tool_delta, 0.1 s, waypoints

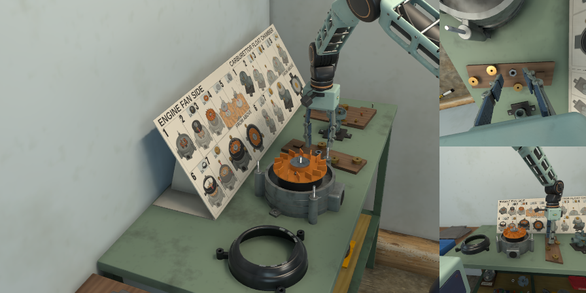R 257 745 1296, 0 100 0, -90 0 43, 53. Base. Camera 807, -3 50 87, 100 6 0

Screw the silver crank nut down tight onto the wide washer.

R500500526500500500480 B500500500
